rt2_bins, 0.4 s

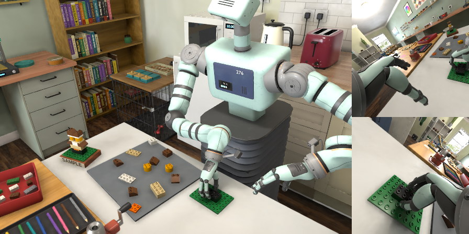R 436 138 25, 3 19 -98, 100 -2 3, 30, tips 14 17 105, 20 59 105, 3 59 105. L 465 357 200, 10 -39 -91, -82 48 -30, 81, tips 13 10 103, 18 -89 104, 3 -90 105. Base. Camera 1036 581 739, -62 -62 -48, -69 72 -5

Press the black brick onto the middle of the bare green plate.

0 128 128 140 128 128 128 110 127 122 128 127 135 128 128 135 128 128 128 128 128 128 128 0 128 128 128 128 128 128 128 128 128 128 128 128
